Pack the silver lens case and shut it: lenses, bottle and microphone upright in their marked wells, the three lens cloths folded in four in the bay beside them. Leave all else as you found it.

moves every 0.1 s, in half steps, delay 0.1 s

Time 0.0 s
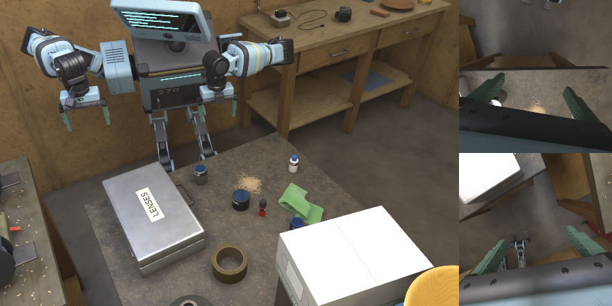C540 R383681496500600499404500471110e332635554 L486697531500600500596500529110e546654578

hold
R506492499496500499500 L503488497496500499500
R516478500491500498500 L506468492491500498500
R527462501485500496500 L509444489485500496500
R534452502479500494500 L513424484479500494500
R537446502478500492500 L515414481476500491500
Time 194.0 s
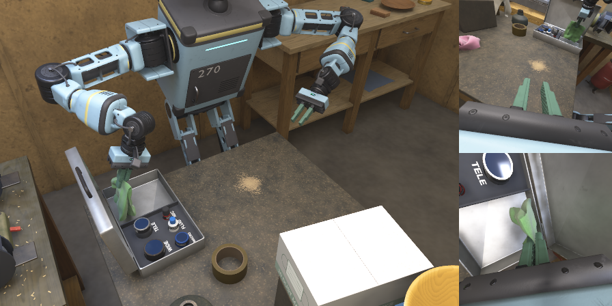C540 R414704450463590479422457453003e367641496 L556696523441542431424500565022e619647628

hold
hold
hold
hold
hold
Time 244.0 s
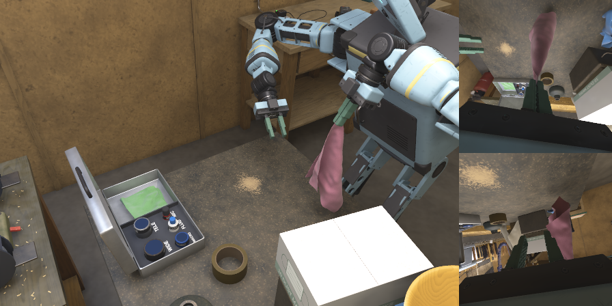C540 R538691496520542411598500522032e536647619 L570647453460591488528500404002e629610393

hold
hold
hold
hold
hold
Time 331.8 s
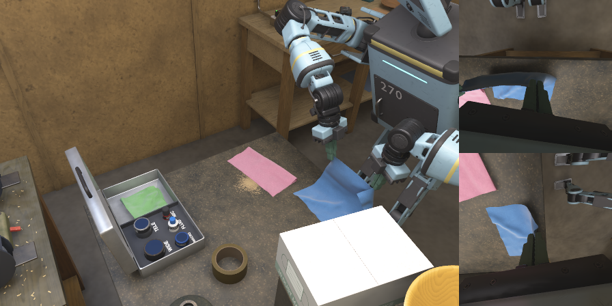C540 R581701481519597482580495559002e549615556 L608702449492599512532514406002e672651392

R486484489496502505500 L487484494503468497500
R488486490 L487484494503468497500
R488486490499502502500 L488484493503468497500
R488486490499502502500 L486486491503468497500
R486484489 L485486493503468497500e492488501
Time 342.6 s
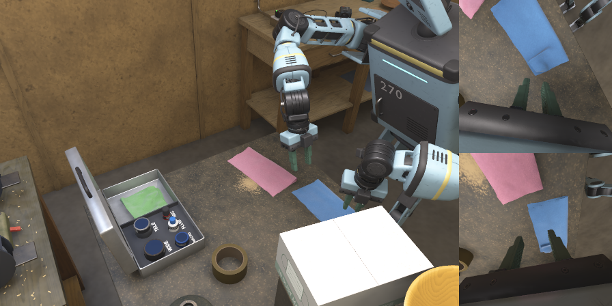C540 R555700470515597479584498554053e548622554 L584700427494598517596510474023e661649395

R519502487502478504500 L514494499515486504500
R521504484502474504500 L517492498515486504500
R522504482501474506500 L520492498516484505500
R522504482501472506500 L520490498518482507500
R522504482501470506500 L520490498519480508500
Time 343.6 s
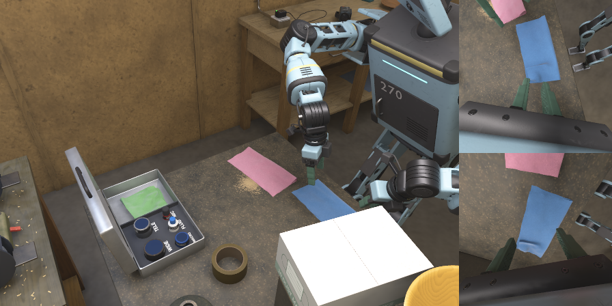C540 R566703461514598489544503590076e553626541 L594696426472586543596524515023e684652391

R520508488502464507500 L520494501522478508500
R520512488501464508500 L520494501524476509500
R520514485499464507500 L520494501524476509500
R520516485501466506500 L520496504524476509500
R521518486501466506500e519508474 L520496504524476509500
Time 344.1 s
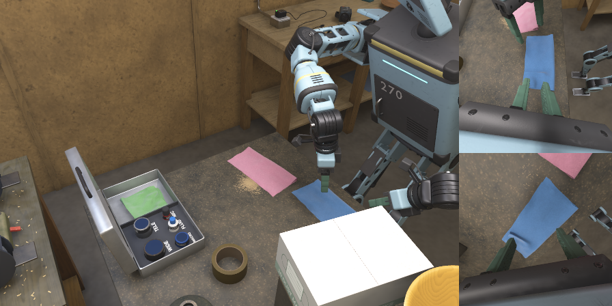C540 R572706457510599494511505599076e557629534 L599694426455573552588525541023e700652392

R519522490502466507500e519506477 L520496504522476508500
R517522488502466507500 L520494504522476508500
R516524490501468506500 L520496504522478508500
R515522491501470506500 L520496504522478508500
R512524494501470506500 L519496505522478508500
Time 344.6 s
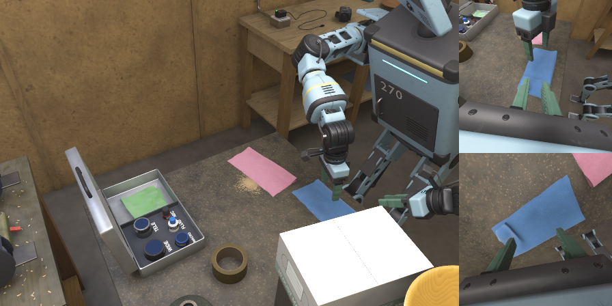C540 R576712454506600498479503598076e562632527 L605693427438557554574519564023e714649394

R509524495501472506500 L520496504521480509500
R505522494499474504500 L522496505519480508500
R505524497499478504500 L522498505518480507500
R504526498502480504500 L519498505518482507500
R504526498502482504500 L519498505518484507500
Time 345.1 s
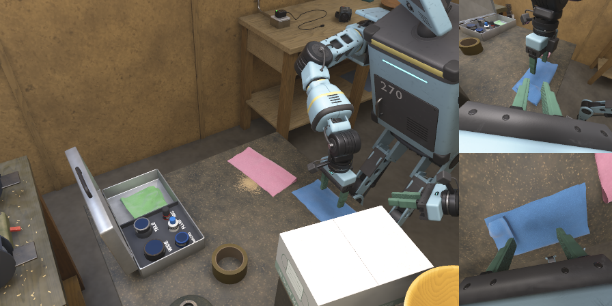C540 R579719453501600500456501590076e564637524 L611692429425543550559510580023e724644398

R501526498500488503500e507510495 L519498505516484505500
R501524498e505508497 L517498504515486504500
R500518500e504508495 L515498504512488504500
R500512500 L509500502510488503500
R500506500 L504500501506492502500
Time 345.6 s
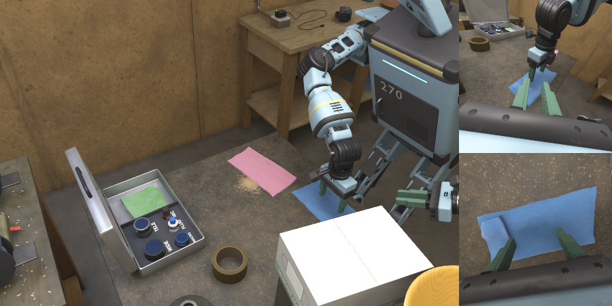C540 R579725453500600500450500586076e566640522 L615692430416533544547501588023e730640401

hold
hold
hold
R502502501
R503506503
R505510504
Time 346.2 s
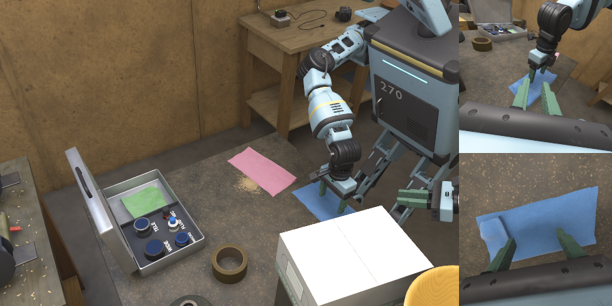C540 R579726453500600500450500586076e566641522 L615692430415531543545500589023e731639402

R503510503
R502510501
R500510500
R500510500
R500510500
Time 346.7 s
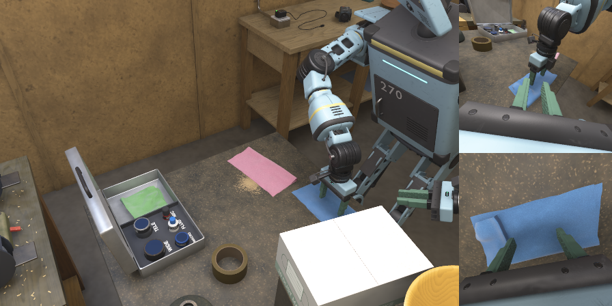C540 R580728453500600500450500586076e566642522 L615692430415531543545500589023e731639402

R500510500
R500510500
R500510500
R500510500
R500510500
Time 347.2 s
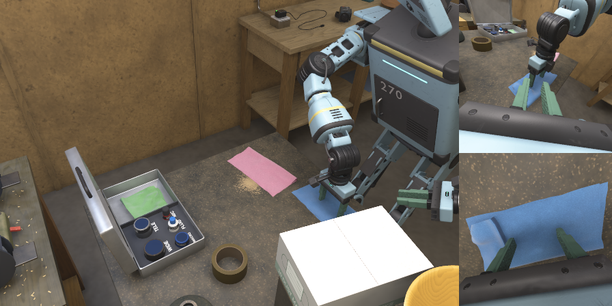C540 R580731453500600500450500586076e567644522 L615692430415531543545500589023e731639402

R500508500
R500506500
R500506500
hold
R500500500
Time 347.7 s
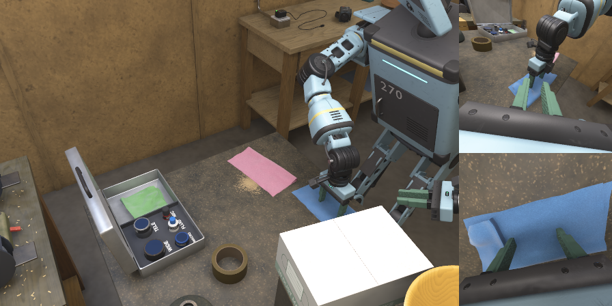C540 R580733453500600500450500586076e567646522 L615692430415531543545500589023e731639402

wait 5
R500502500
R500504500
R500506500
hold
hold
hold
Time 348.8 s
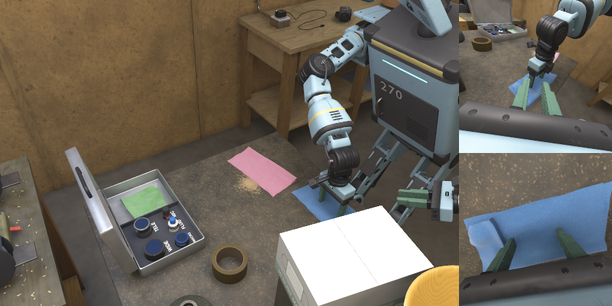C540 R580733453500600500450500586076e567646522 L615692430415531543545500589023e731639402

R500506500500500500493
hold
R499506502502500501493
hold
R499506502500500500493
hold
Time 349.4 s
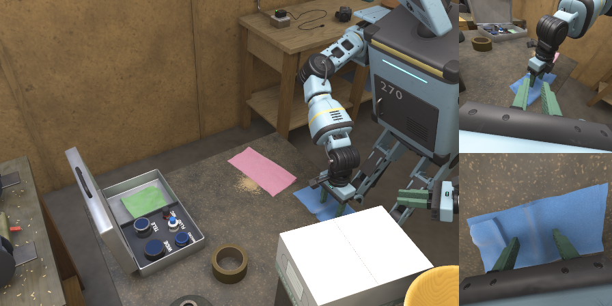C540 R580733453500600500450500586062e567646522 L615692430415531543545500589023e731639402

R499506502501500498493
hold
R500506500502500501493
hold
R500508500500500500493
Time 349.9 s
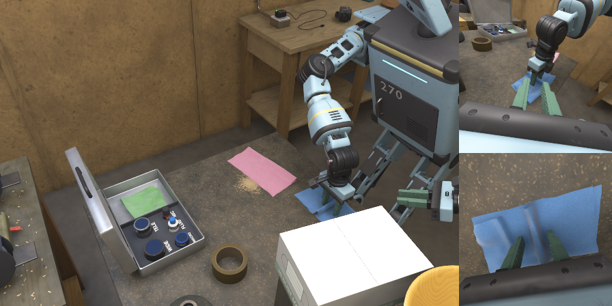C540 R580733453500600500450500586042e567646522 L615692430415531543545500589023e731639402

hold
R500506503500500500493
hold
R499506502502500501493
hold
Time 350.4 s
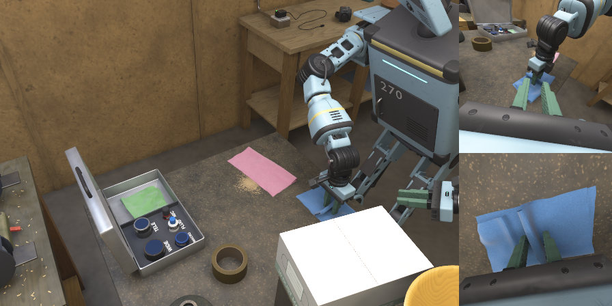C540 R580733453500600499450501586028e567646522 L615692430415531543545500589023e731639402

R499508502501500498493
hold
R499506502500500500494
hold
R500506503502500501497
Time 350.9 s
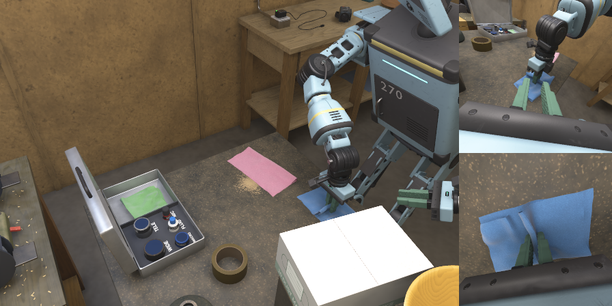C540 R580733453500600500450500586010e567646522 L615692430415531543545500589023e731639402

hold
R500508500500500500497
hold
R500506500
hold
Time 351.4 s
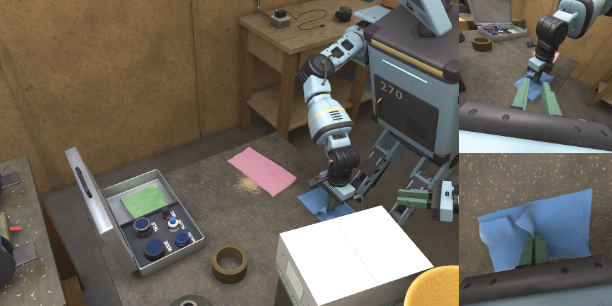C540 R580733453500600500450500587002e567646522 L615692430415531543545500589023e731639402

hold
R502506501500500500504
hold
hold
hold
hold
hold
R500508500
hold
R500506500
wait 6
R500494500
R500486500
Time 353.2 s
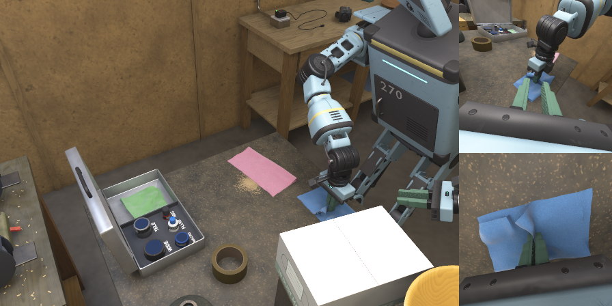C540 R580733453500600500450500587002e567646522 L615692430415531543545500589023e731639402

R500474500
R500462500
R500452500
R500448500
R500448500e496464505
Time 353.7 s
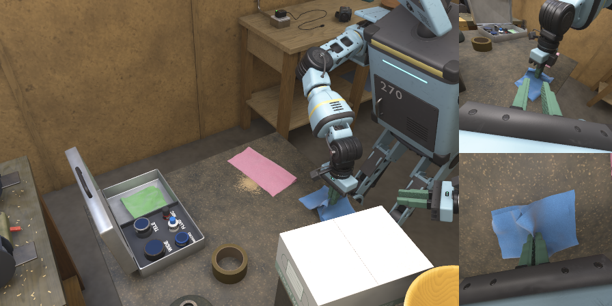C540 R580723453499600500450500587002e565641523 L615692430415531543545500589023e731639402

R499448502e497464503
R500446503e495466509
R499446504e495468509
R499448507501504498500e495468509
R501452508501510498500
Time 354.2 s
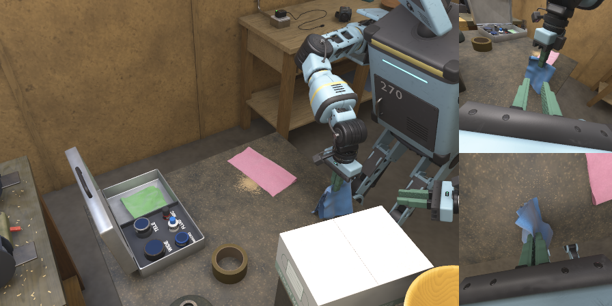C540 R580708454500600500450500587002e564631525 L615692430415531543545500589023e731639402

R501454514500514500500
R502452520500516500500
R500458526501516498500
R501464527501516498500
R502472523500514500500
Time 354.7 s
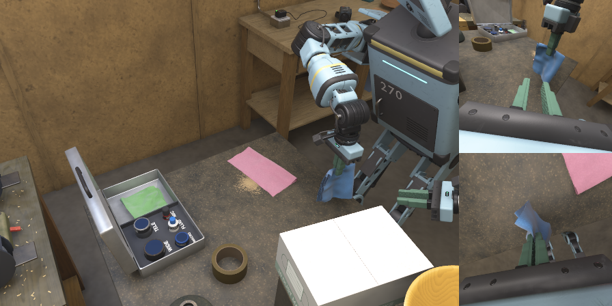C540 R580696459500600500462500593002e561623530 L615692430415531543545500589023e731639402

R502482517502510501500
R501492508
R500498503501502498500
hold
hold
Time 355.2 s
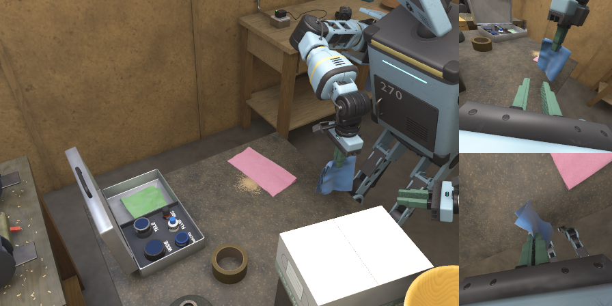C540 R580692462500600501469500595002e560619534 L615692430415531543545500589023e731639402

hold
hold
hold
hold
hold
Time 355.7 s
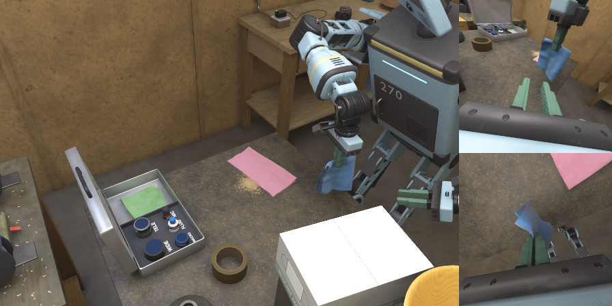C540 R580692462501600501468500595002e560619534 L615692430415531543545500589023e731639402

hold
hold
hold
hold
hold
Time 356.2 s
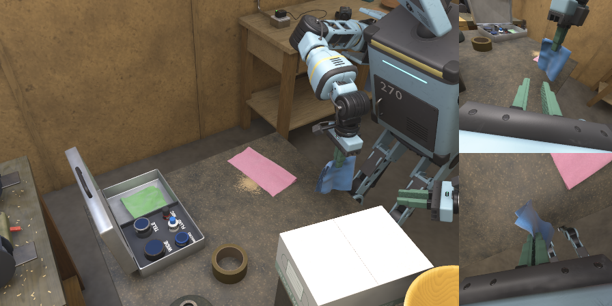C540 R580692462501600501468500595002e560619534 L615692430415531543545500589023e731639402

hold
hold
B501498500
B502495500
B503491500
B504487500
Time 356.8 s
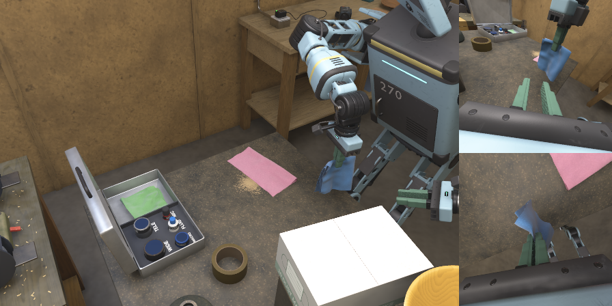C540 R579692463501600501468500595002e558619535 L614692430415531543545500589023e729639403

B505483500
B506479500
B507476500
B508474500
B508471500
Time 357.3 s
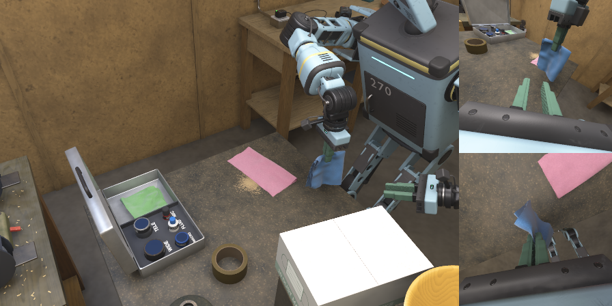C540 R572692470501600501468500595002e552619541 L607692437415531543545500589023e723639409

B509469500
B510467500
B511465500
B511463500
B511463500
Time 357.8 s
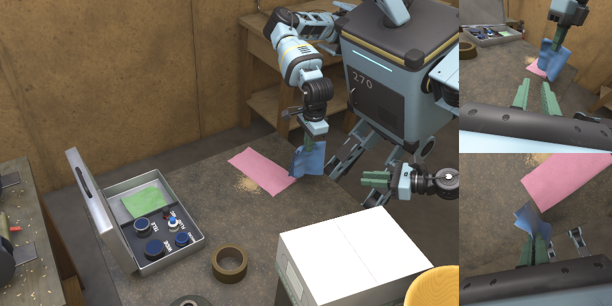C540 R559692482501600501468500595002e538619554 L594692450415531543545500589023e709639422

B512462500
B512462501
B511462501
B511463500
B511464500
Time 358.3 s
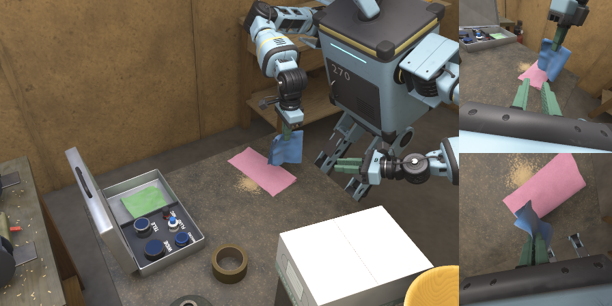C540 R543692497501600501468500595002e522619568 L578692464415531543545500589023e694639437

B511465500
B510466500
B509468500
B509471500
R503500500 B508474500
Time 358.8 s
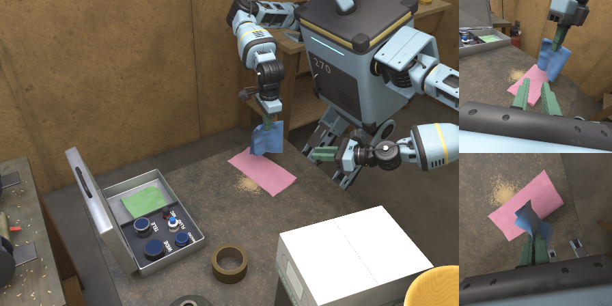C540 R528692510501600501468500595002e508619582 L563692478415531543545500589023e679639450

B507477500
B506480500
B505483500
B504487500
B503491500
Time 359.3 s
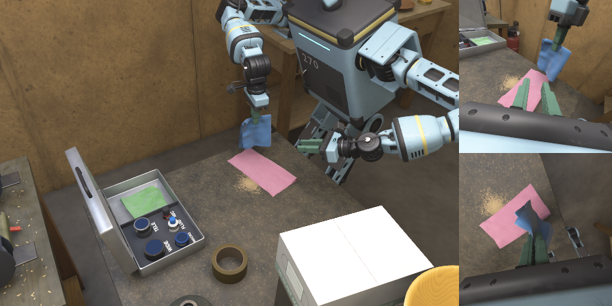C540 R519692519501600500468500595002e498619590 L554692487415531543545500589023e670639459

B502494500
hold
B500498504
B500496510
B500492517
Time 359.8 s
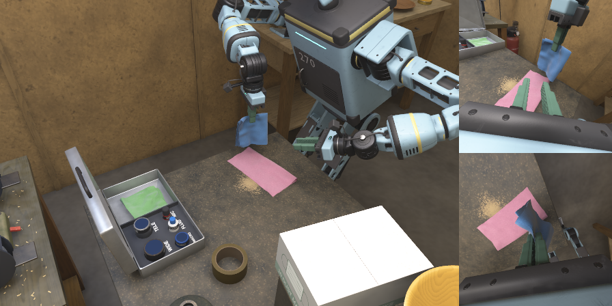C540 R517692521501600501468500595002e496619592 L552692488415531542544500590023e668639461

B500489523
B500485529
B501483535
B501480542
B501478547
